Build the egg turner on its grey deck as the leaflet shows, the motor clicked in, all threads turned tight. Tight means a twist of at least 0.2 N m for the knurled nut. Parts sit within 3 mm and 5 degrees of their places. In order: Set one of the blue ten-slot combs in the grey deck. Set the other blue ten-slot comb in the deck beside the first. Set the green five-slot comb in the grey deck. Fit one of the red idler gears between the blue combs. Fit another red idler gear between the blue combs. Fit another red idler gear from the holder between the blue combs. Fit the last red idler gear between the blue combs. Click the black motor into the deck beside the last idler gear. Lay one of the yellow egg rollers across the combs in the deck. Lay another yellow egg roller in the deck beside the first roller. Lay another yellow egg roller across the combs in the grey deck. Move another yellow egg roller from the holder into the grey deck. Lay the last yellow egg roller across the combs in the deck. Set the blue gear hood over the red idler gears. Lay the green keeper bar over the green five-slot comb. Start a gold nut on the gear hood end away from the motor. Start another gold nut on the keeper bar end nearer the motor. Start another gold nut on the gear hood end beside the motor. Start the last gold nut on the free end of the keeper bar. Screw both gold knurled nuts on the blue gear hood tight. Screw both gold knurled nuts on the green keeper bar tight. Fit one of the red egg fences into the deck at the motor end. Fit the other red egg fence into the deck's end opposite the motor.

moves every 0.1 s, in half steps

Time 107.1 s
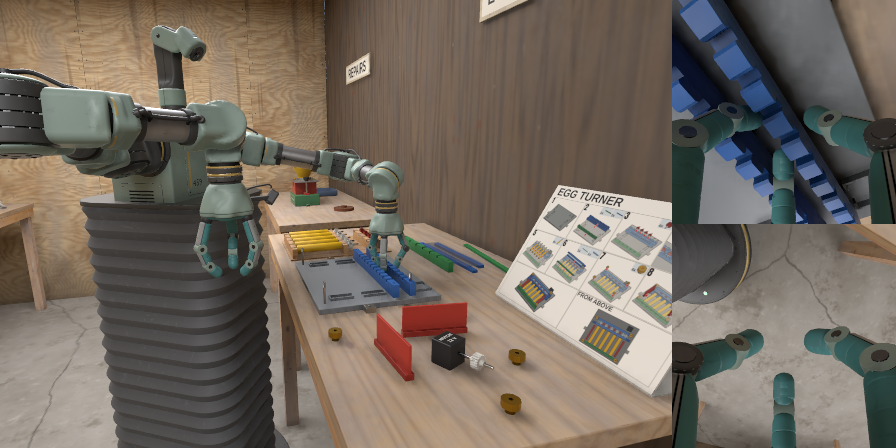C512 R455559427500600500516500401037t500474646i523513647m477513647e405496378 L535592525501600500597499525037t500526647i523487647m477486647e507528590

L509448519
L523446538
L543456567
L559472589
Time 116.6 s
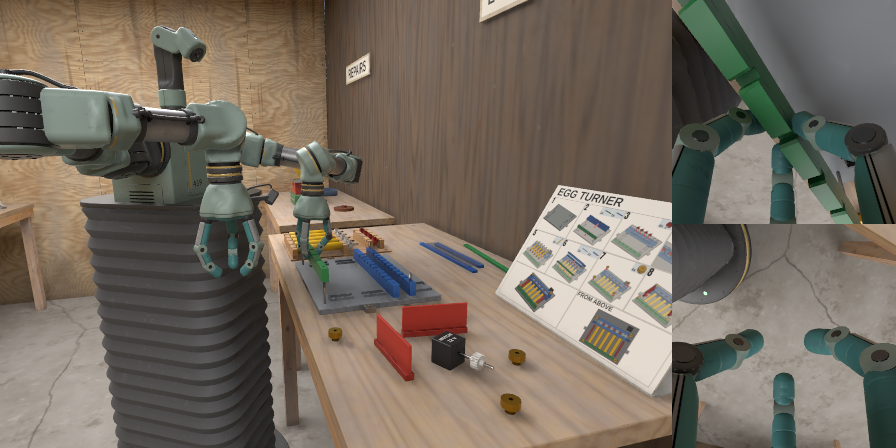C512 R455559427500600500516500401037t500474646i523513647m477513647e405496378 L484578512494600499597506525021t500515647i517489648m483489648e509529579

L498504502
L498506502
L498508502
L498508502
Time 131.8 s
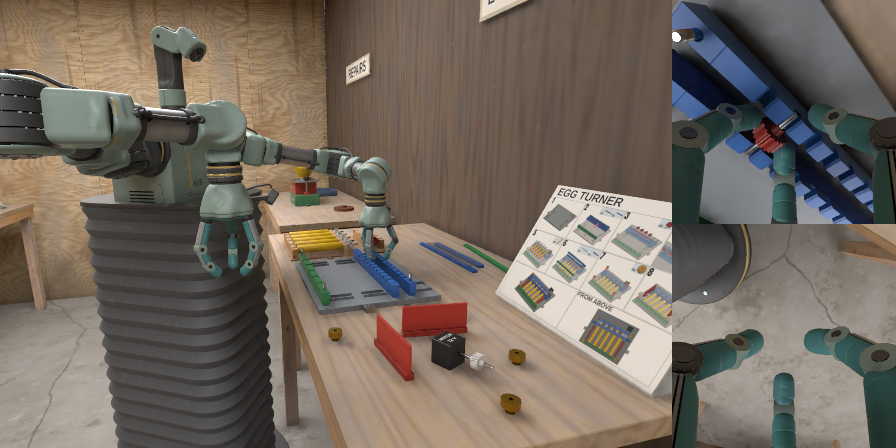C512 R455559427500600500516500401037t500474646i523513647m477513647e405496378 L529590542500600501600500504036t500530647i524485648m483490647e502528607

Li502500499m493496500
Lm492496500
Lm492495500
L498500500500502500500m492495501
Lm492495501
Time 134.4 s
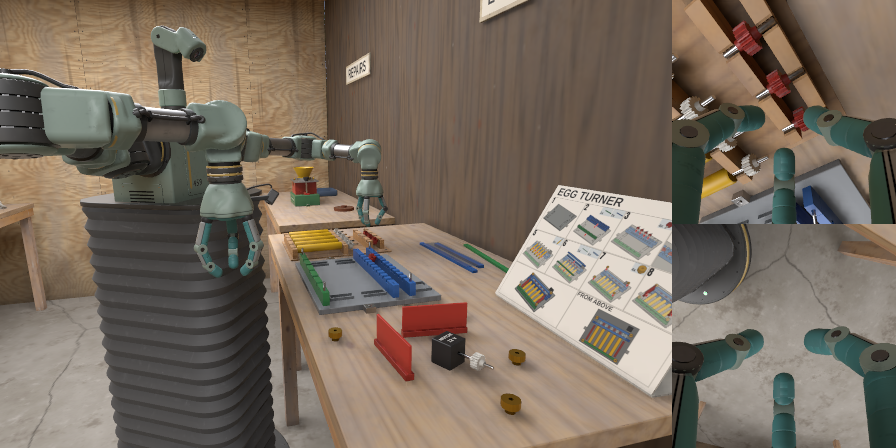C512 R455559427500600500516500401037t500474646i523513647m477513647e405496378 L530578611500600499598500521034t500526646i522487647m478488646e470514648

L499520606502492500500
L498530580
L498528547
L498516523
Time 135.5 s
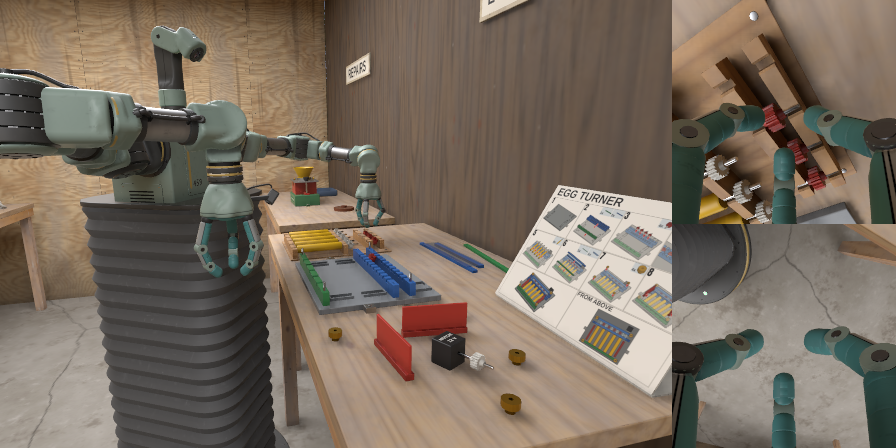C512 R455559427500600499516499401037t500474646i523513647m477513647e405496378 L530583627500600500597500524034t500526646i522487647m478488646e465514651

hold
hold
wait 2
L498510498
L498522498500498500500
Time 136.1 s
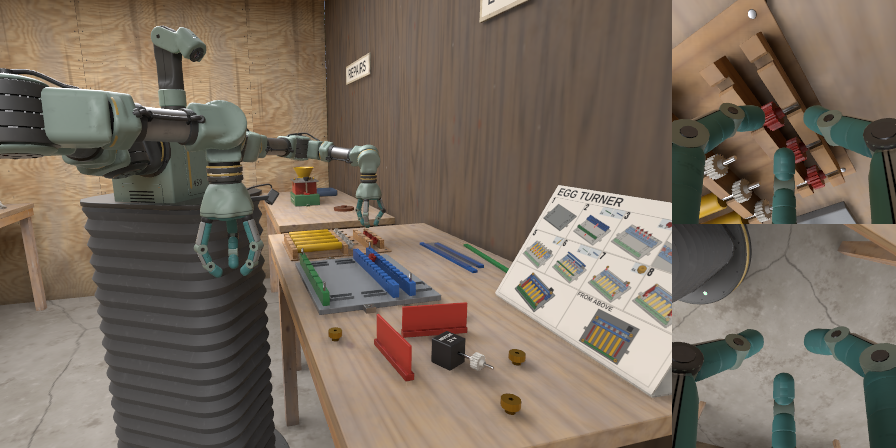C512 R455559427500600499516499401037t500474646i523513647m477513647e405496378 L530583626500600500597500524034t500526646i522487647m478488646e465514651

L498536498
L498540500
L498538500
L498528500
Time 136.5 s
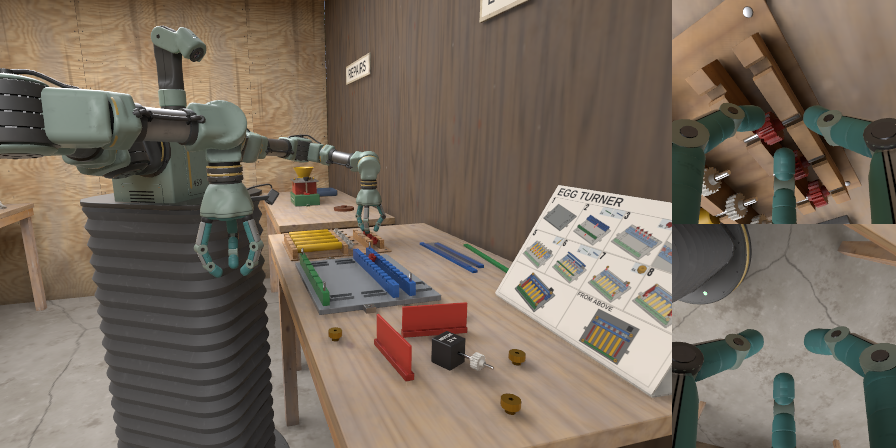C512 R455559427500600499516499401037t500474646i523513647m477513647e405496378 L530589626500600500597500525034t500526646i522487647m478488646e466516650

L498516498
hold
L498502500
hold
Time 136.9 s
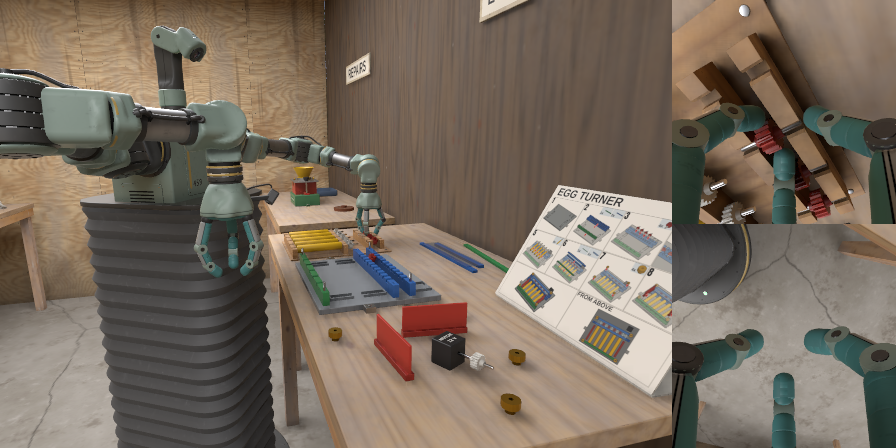C512 R455559427500600499516499401037t500474646i523513647m477513647e405496378 L530592626500600500597500525034t500526646i522487647m478488646e466516650

hold
hold
Li495503500m505503500
hold
hold
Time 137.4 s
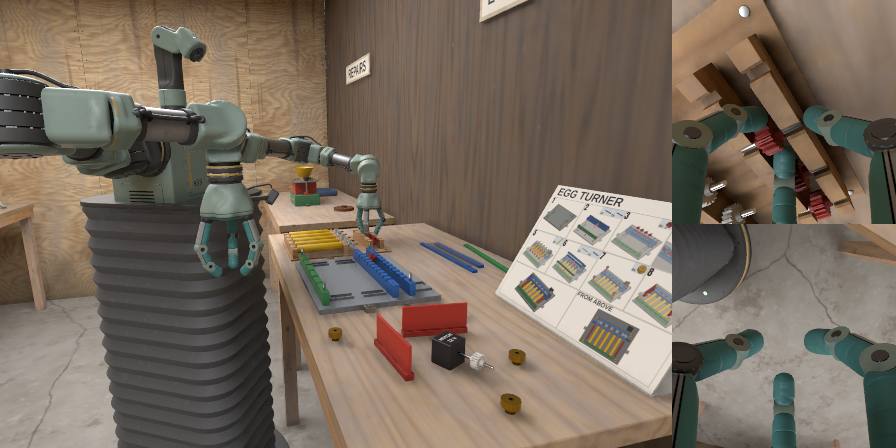C512 R455559427500600499516499401037t500474646i523513647m477513647e405496378 L530592626500600500597500525030t500526646i519489647m481489647e466516650

hold
Li496502499m504501500
Li494502499m506501500
Li493502499m507501499
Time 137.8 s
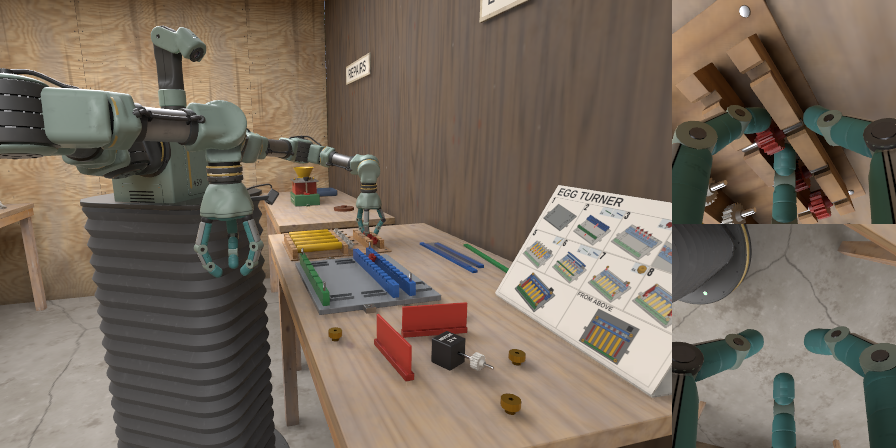C512 R455559427500600499516499401037t500474646i523513647m477513647e405496378 L530592626500600500597500525028t500526646i518490647m482490648e466516650

Li492502498m508501498
Li491502497m509501496
Lm510501495
hold
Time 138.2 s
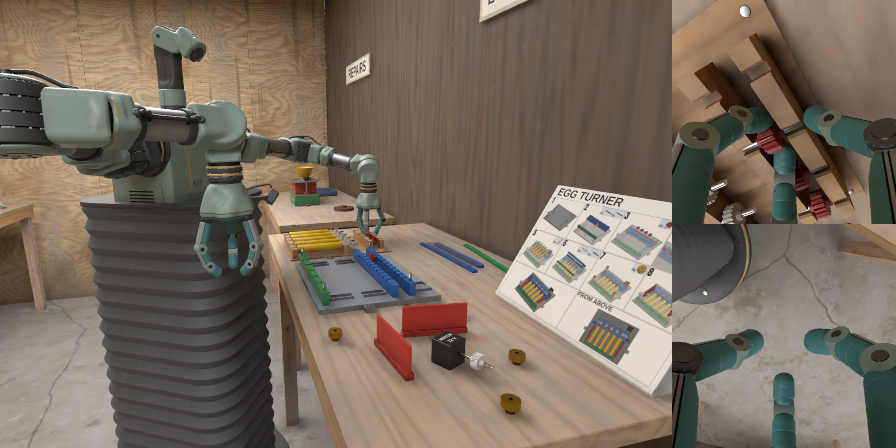C512 R455559427500600499516499401037t500474646i523513647m477513647e405496378 L530592626500600500597500525027t500526646i517491648m483491647e466516650

hold
hold
L498488500
L498474498
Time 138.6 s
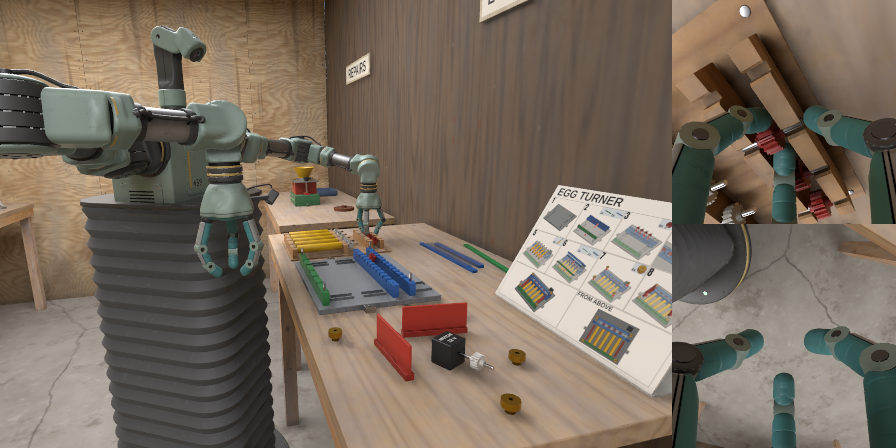C512 R455559427500600499516499401037t500474646i523513647m477513647e405496378 L530592626500600500597500525027t500526646i517491648m483491647e466516650

L499458492
L500448480
L505444448
L509446417
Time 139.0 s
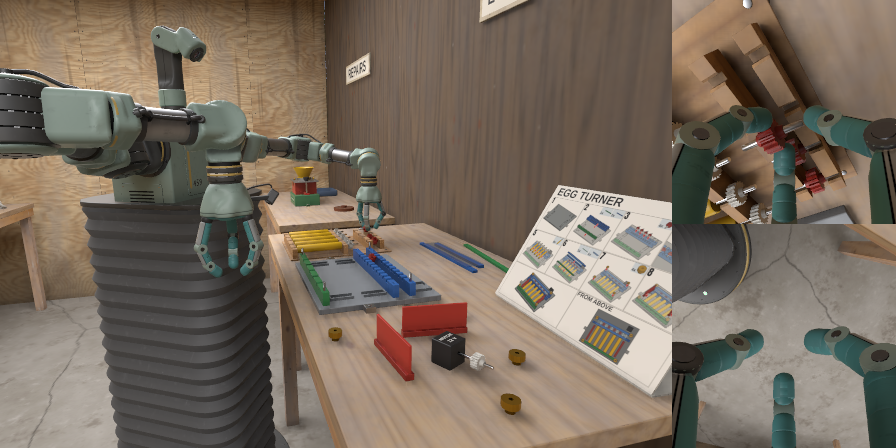C512 R455559427500600499516499401037t500474646i523513647m477513647e405496378 L530585623500600500597500525027t500526646i518491648m483491647e466515650

L514454386
L515462369
L514470361e570502449
L511474358498500500500
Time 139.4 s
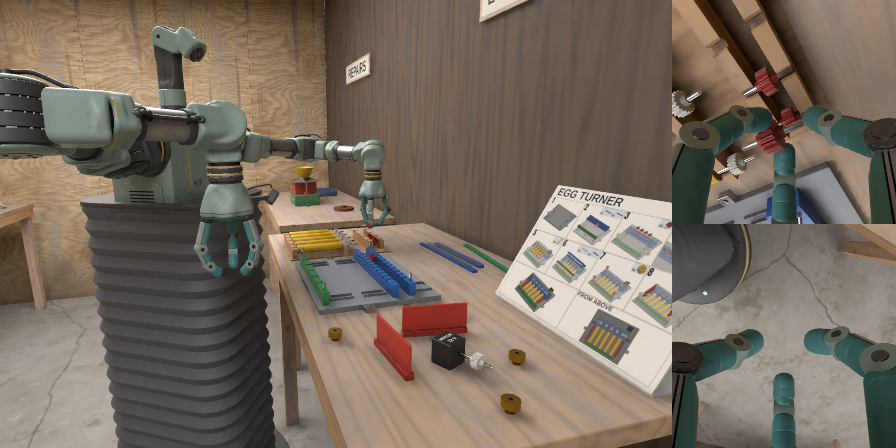C512 R455559427500600499516499401037t500474646i523513647m477513647e405496378 L533578604500600500597500525027t500526646i518491648m483491647e475516644

L509478358
L505482357
L500486356
L498488356
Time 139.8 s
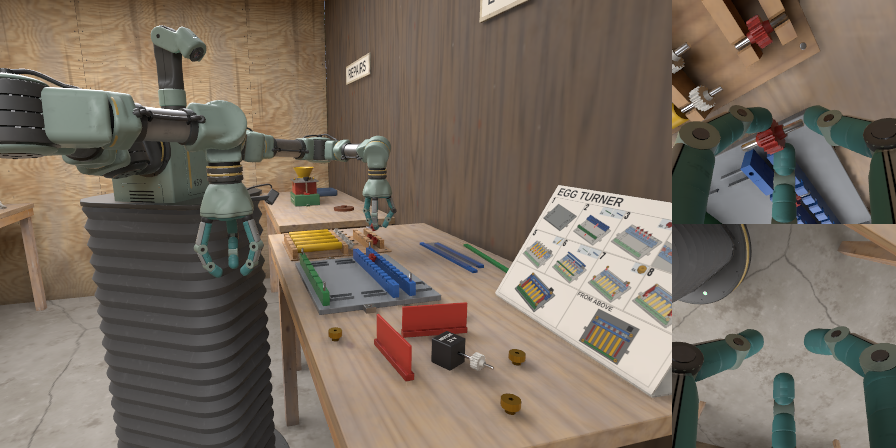C512 R455559427500600499516499401037t500474646i523513647m477513647e405496378 L534575581500600500597500525027t500526646i518491648m483491647e487516633

L494490355
L490494355
L490500355
L489508358500502500500
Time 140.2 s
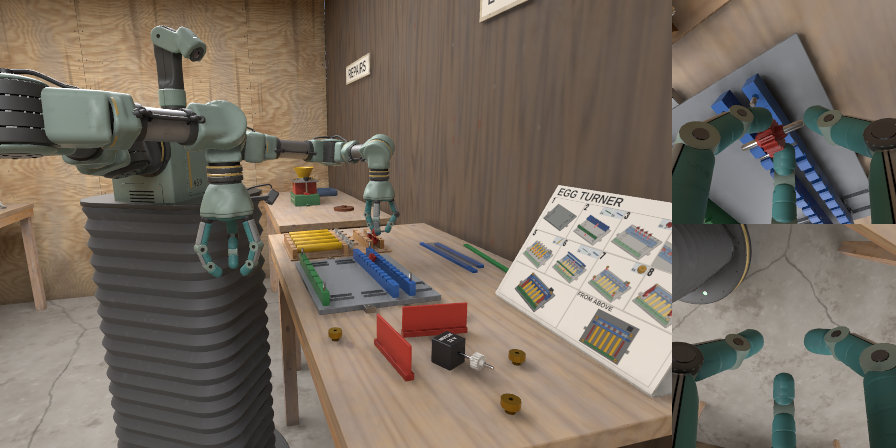C512 R455559427500600499516499401037t500474646i523513647m477513647e405496378 L533574557500600500597500525027t500526646i518491648m483491647e498518618

L491520361
L493532369
L496550397
L497558429
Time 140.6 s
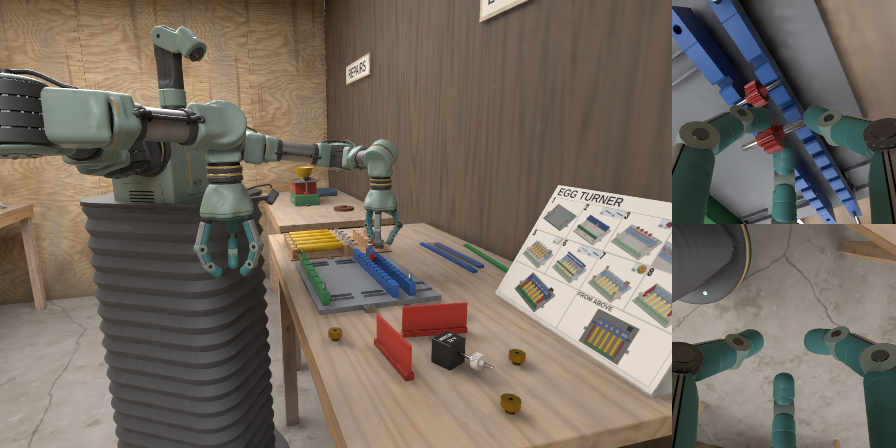C512 R455559427500600499516499401037t500474646i523513647m477513647e405496378 L532579536499600500597501524027t500526646i517491648m483491647e505522600

L500546464
L497526484
L499508496498500498500
hold
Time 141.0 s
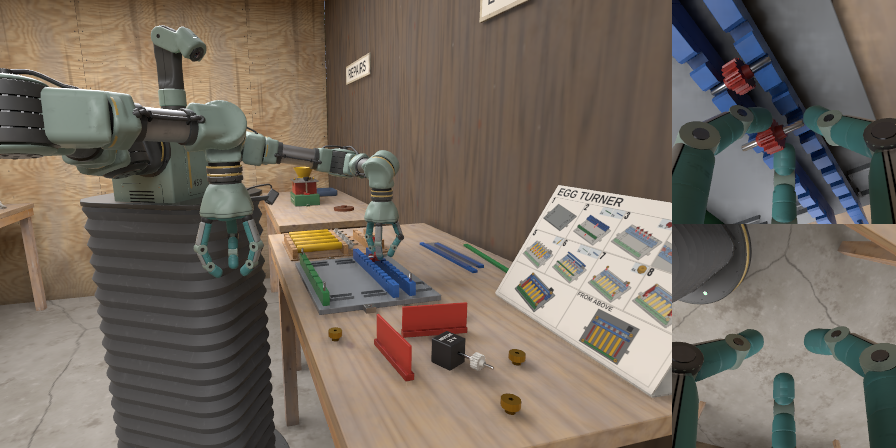C512 R455559427500600500516500401037t500474646i523513647m477513647e405496378 L532585531500600500597500524027t500526646i518491648m483491647e506526596

hold
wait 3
L496498503
hold
hold
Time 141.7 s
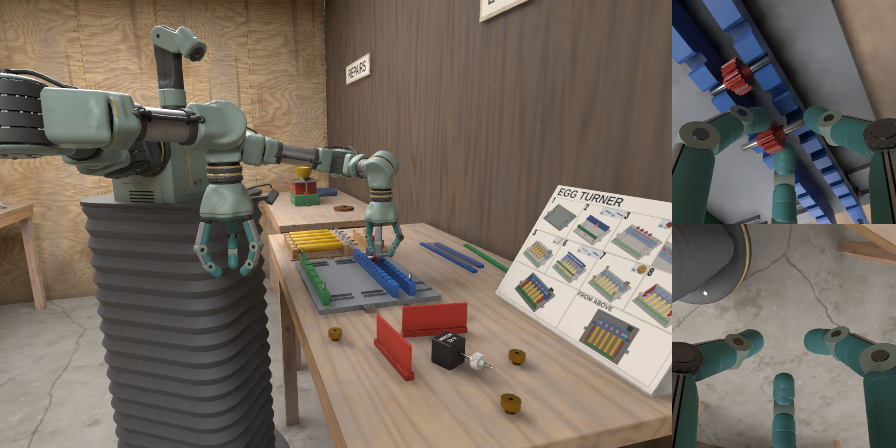C512 R455559427500600500516500401037t500474646i523513647m477513647e405496378 L532585531500600499597500524027t500526646i518491648m483491647e506526597

L498498502
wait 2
L498500500502500500500
L498504498
L498506498502498500500
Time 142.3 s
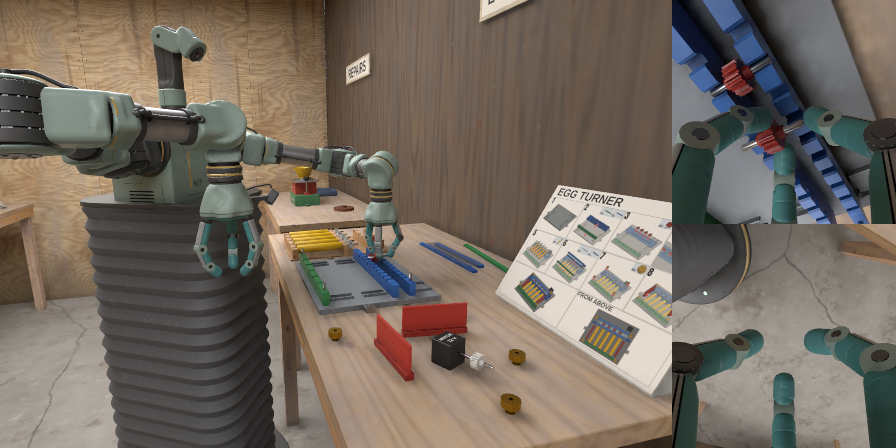C512 R455559427500600500516500401037t500474646i523513647m477513647e405496378 L532585531500600500597500524027t500526646i518491648m483491647e506526596

hold
L498506500
L498506500
L498508500
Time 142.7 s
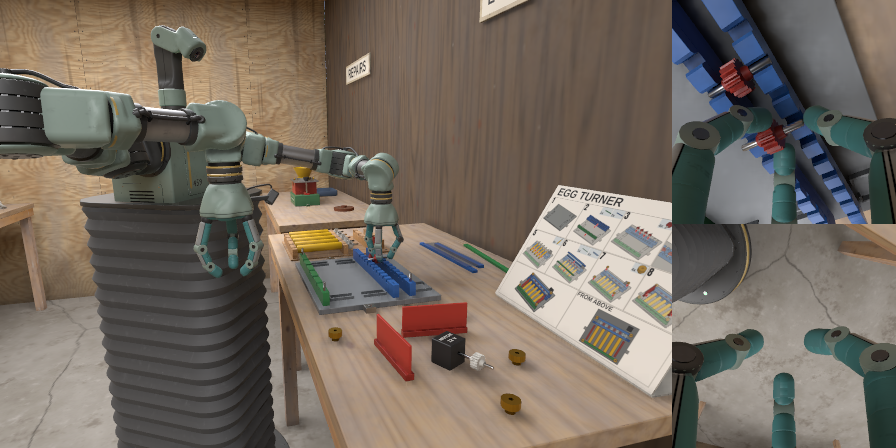C512 R455559427500600500516500401037t500474646i523513647m477513647e405496378 L532587531500600500597500525027t500526646i518491648m483491647e506527596

L498510500
L498512500
L498512500
L498510502
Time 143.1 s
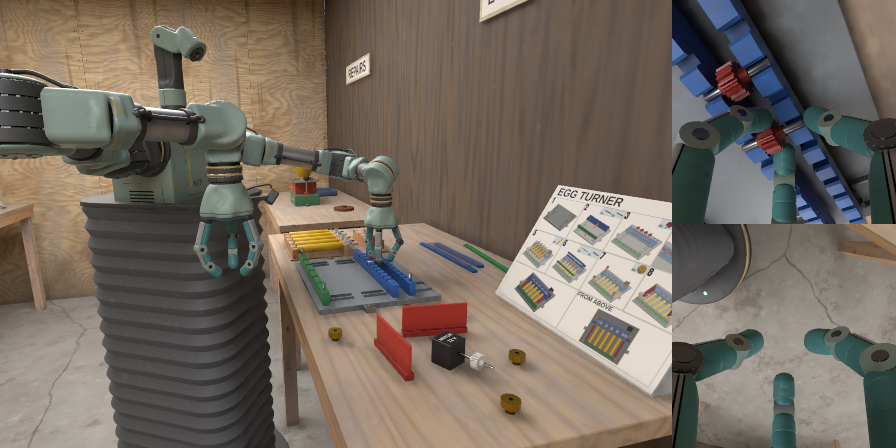C512 R455559427500600500516500401037t500474646i523513647m477513647e405496378 L532589531500600500597500525027t500526646i518491648m483491646e506528596

L498510502
hold
hold
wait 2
Li499500499m501500500
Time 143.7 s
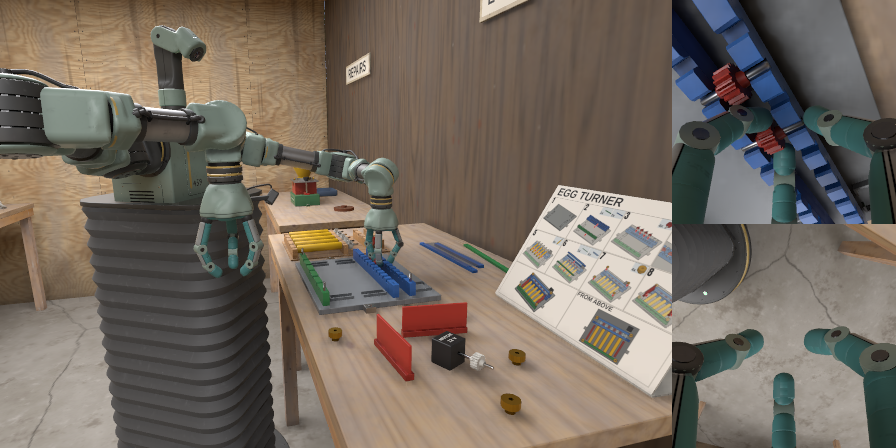C512 R455559427500600500516500401037t500474646i523513647m477513647e405496378 L532590531500600500597500525027t500526646i518491648m483491646e505529596

Li499500500m501500500
Lt500502500i501499500m499499500
Lt500503500i502498500m498498500
Lt500505500i503498500m497498500
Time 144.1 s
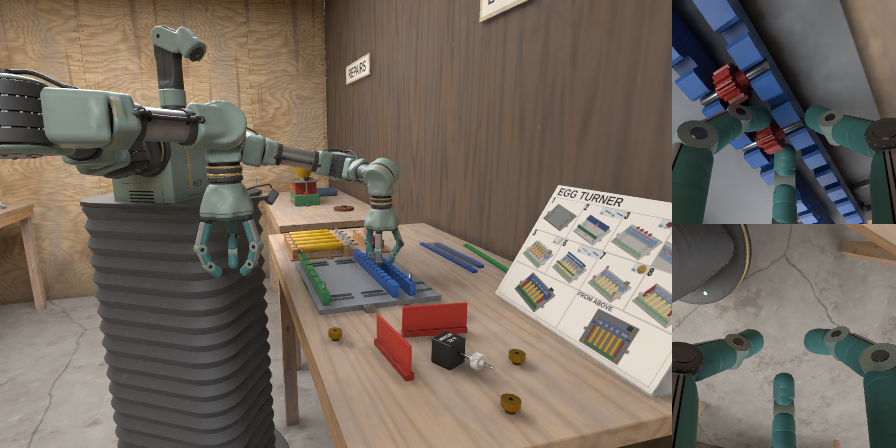C512 R455559427500600500516500401037t500474646i523513647m477513647e405496378 L532590531500600500597500525030t500527647i519491648m481490647e505529596

Lt500502500i503498500m497498500
Lt500499500i504497500m496497500
Li504497499
Li502498499
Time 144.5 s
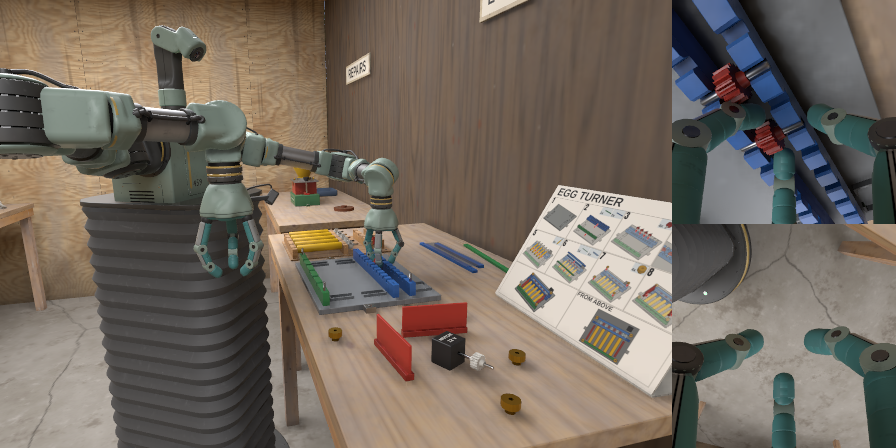C512 R455559427500600500516500401037t500474646i523513647m477513647e405496378 L532590531500600500597500525037t500528647i523488647m478487647e505529596

L498498500
Li500499500
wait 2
L498482500t500497499i495502498m504503498
L499464504t500488496i485509493m515509493
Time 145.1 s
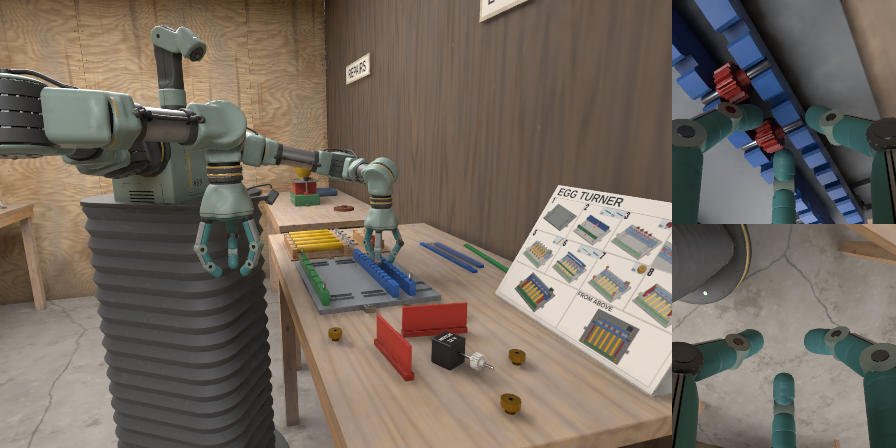C512 R455559427500600500516500401037t500474646i523513647m477513647e405496378 L532589531500600500597500525035t500526646i522487646m478488646e506529596

L497442517t500495499i493504498m507504498
L499434537t500488495i485509493m515509493
L499442571t500506503i508495504m492495504
L500462602i509495504
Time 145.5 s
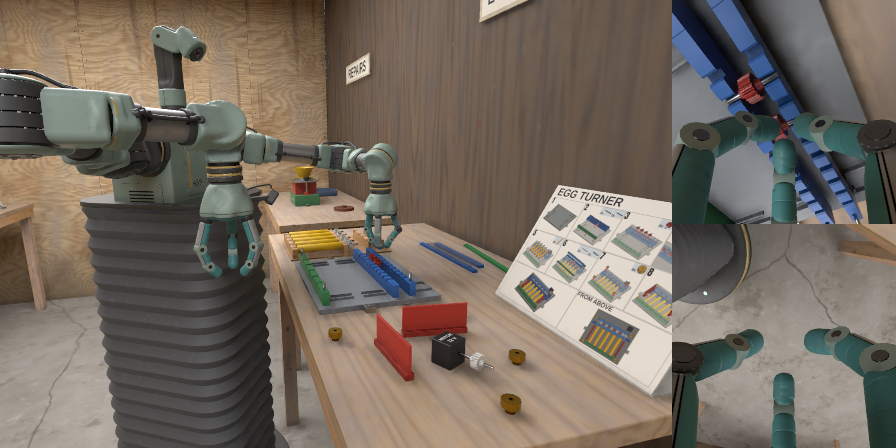C512 R455559427500600500516500401037t500474646i523513647m477513647e405496378 L532579537500600500597500525018t500520645i514492643m487493643e505523600

L498480624
L497492633t500503501
L498496635
L498498635
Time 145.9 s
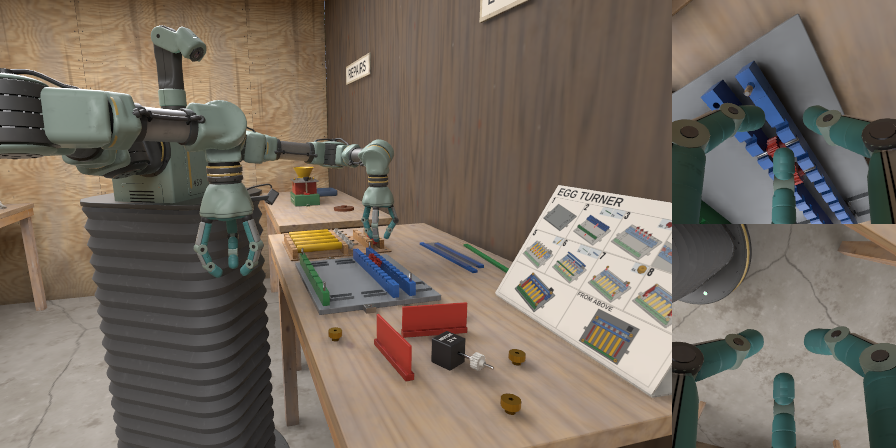C512 R455559427500600500516500401037t500474646i523513647m477513647e405496378 L532578558500600500597500525034t500525647i522487647m478488647e498520617

L500498634
L498498635
L498498635
L498498635
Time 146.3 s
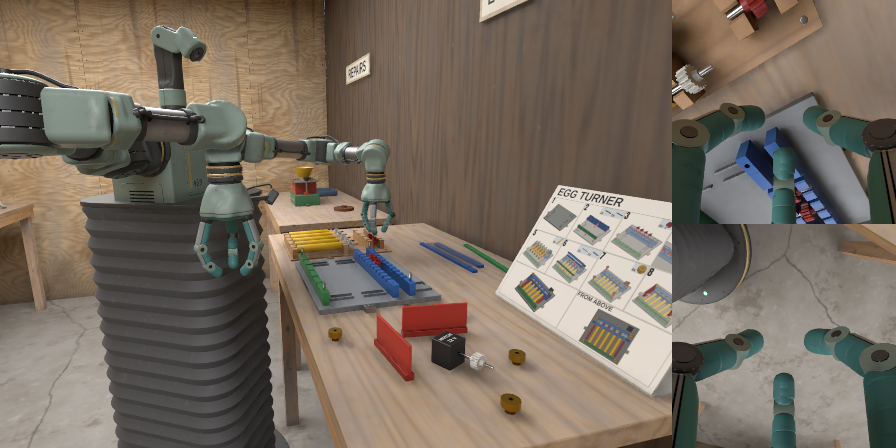C512 R455559427500600500516500401037t500474646i523513647m477513647e405496378 L532578580500600500597500525034t500525647i522487647m478488647e488518632

L500498634
L500500634
L499502632
L498508624
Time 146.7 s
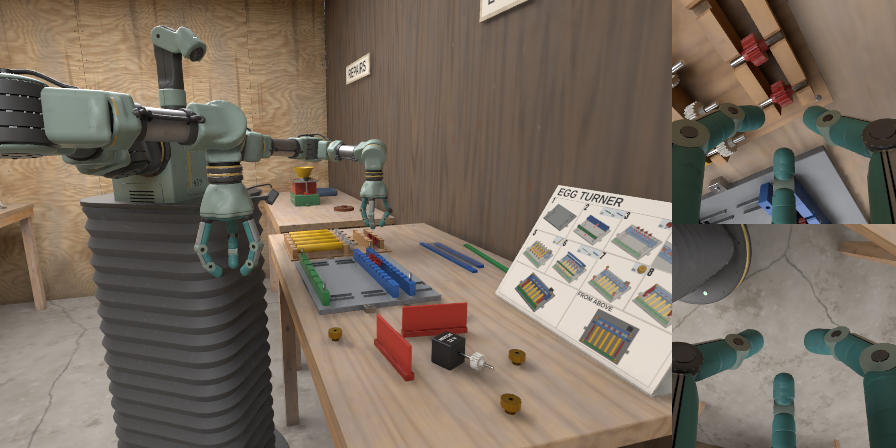C512 R455559427500600500516500401037t500474646i523513647m477513647e405496378 L533578602500600500597500525034t500525647i522487647m478488647e477515642

L498520604
L498530578
L498528545
L498516521
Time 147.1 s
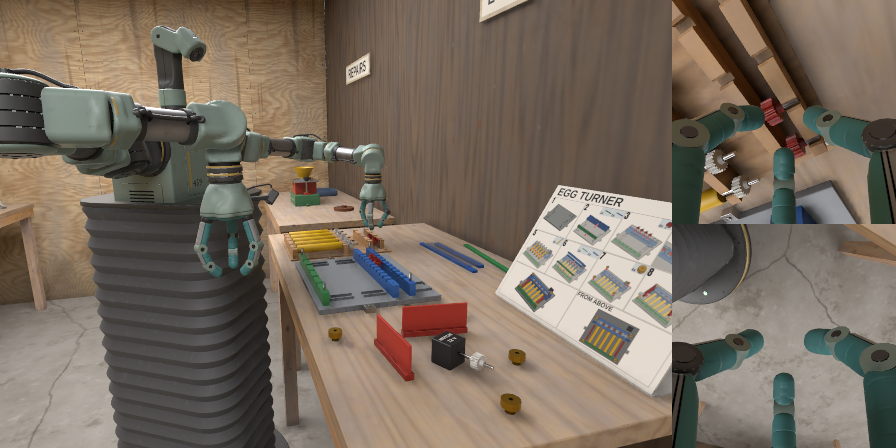C512 R455559427500600499516499401037t500474646i523513647m477513647e405496378 L533583614500600500597500525034t500525647i522487647m478488647e471515646

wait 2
L498498500
hold
L500504500500502500500
L500516498
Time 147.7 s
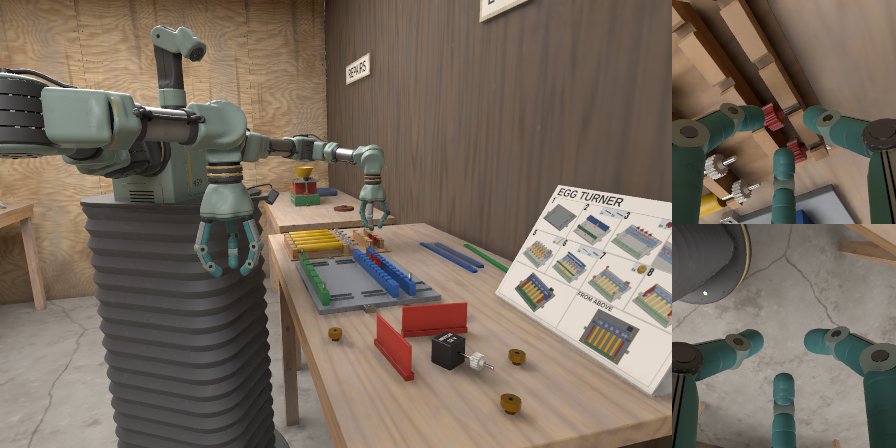C512 R455559427500600499516499401037t500474646i523513647m477513647e405496378 L533583614500600500597500525034t500525647i522487647m478488647e471515647

L500530498
L498540498
L498540498
L498534500
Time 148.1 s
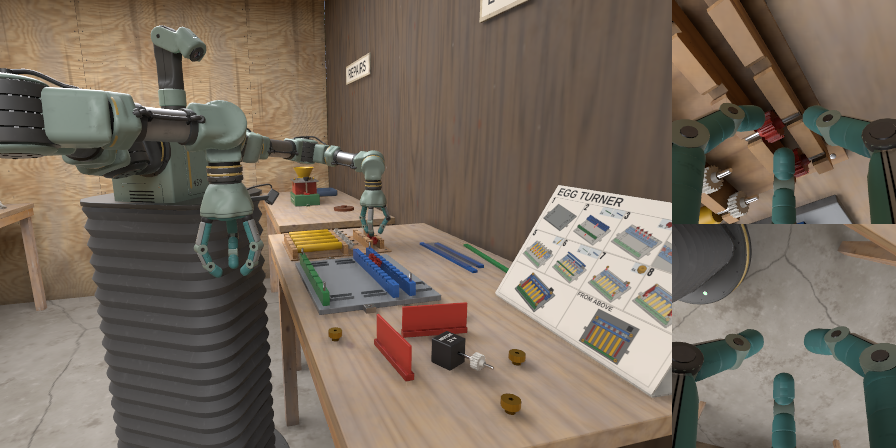C512 R455559427500600499516499401037t500474646i523513647m477513647e405496378 L533589614500600500597500524034t500525647i522487647m478488647e472517646

L498522500
hold
hold
hold
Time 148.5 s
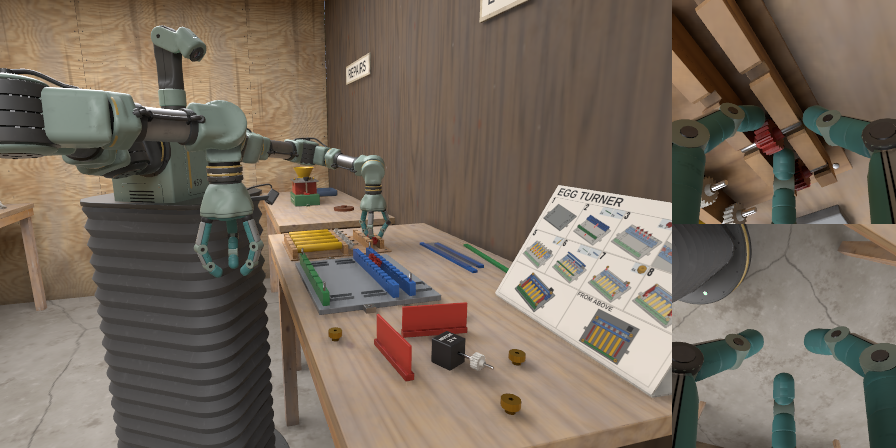C512 R455559427500600499516499401037t500474646i523513647m477513647e405496378 L533592614500600500597500524034t500525647i522487647m478488647e472518646

hold
hold
hold
L498500498
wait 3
Li495503500m505503500
hold
hold
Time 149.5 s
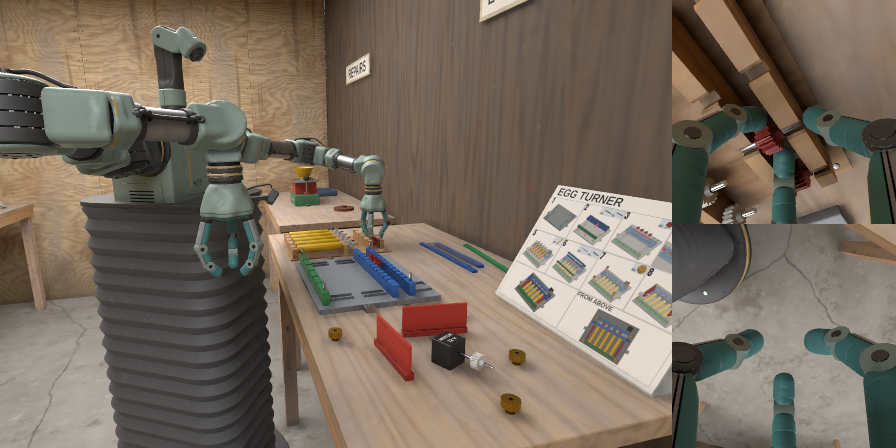C512 R455559427500600499516499401037t500474646i523513647m477513647e405496378 L533592614500600500597500524030t500525647i519489647m481489647e472518646

hold
Li496502499m504502499
Li494502499m505502499
Li492503498m507502498
Li491503497m508502498
Li490502496m509502497
Li490502495m509502496
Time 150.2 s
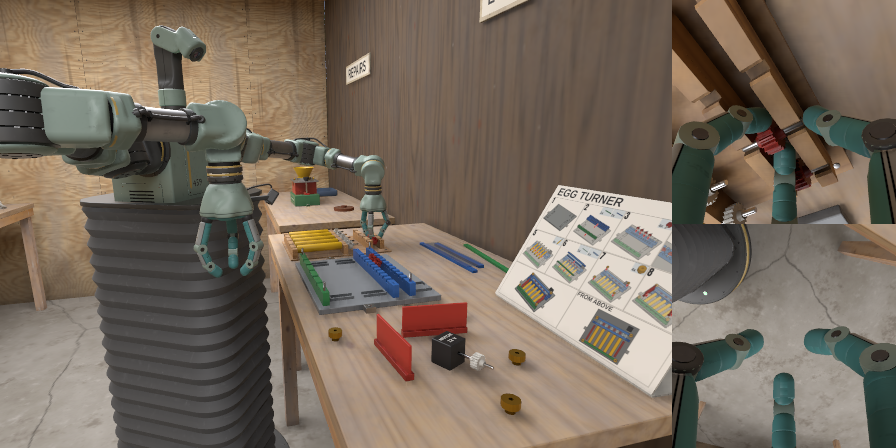C512 R455559427500600499516499401037t500474646i523513647m477513647e405496378 L533592614500600500597500524027t500525647i517491647m483491647e472518646

hold
hold
L500486500
L500474498
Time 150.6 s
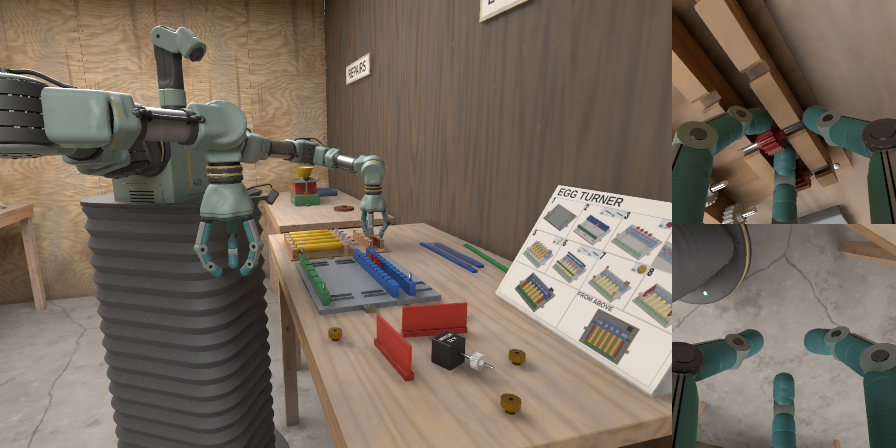C512 R455559427500600499516499401037t500474646i523513647m477513647e405496378 L533592614500600500597500524027t500525647i517491646m482491647e472518646

L501458492
L500448480
L505444450
L509446417
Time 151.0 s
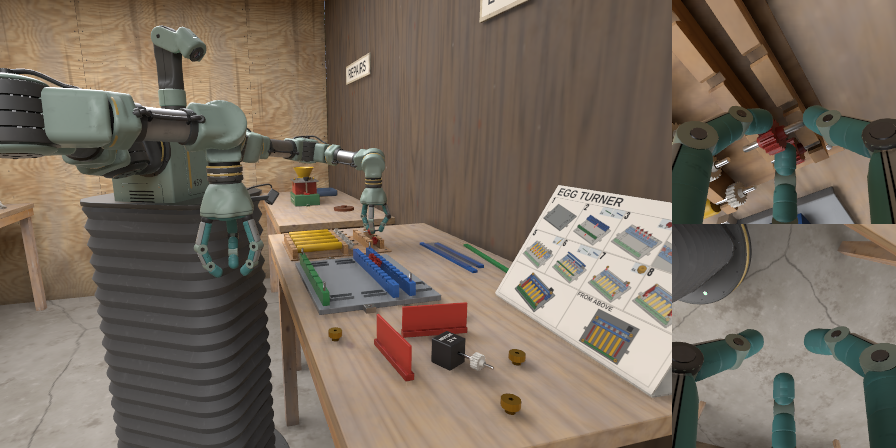C512 R455559427500600499516499401037t500474646i523513647m477513647e405496378 L533586612500600500597500524027t500525647i517491646m482491647e473517645

L512452388
L513462370
L512470362
L511476358
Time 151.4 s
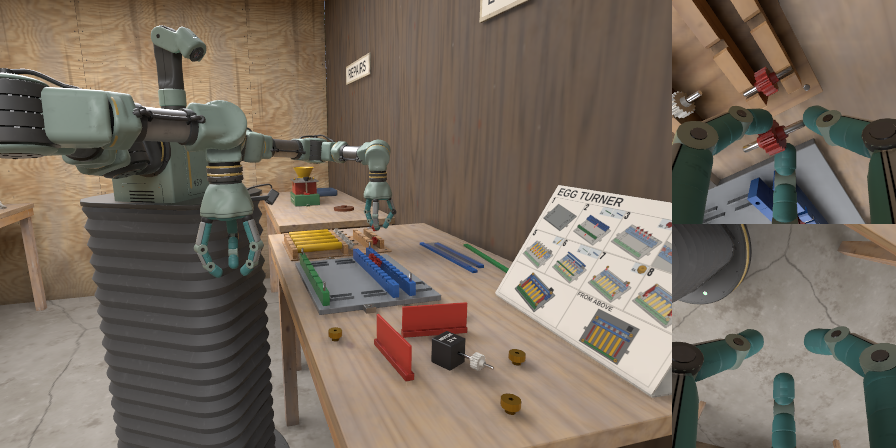C512 R455559427500600499516499401037t500474646i523513647m477513647e405496378 L536578592500600500597500524027t500525647i517491646m482491647e482517637

L509480356
L507482357
L502484355
L498486356
